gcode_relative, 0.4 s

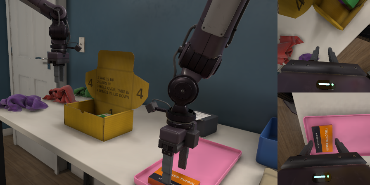R 245 -352 44, 0 0 -100, 100 4 0, 76. L 335 309 182, 0 0 -100, -86 -51 0, 30. Base. Camera -201 -568 330, 78 60 -19, 62 -78 6

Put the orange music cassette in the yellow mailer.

T1 G91 G1 X-0.1 Y0.3 Z-20.4
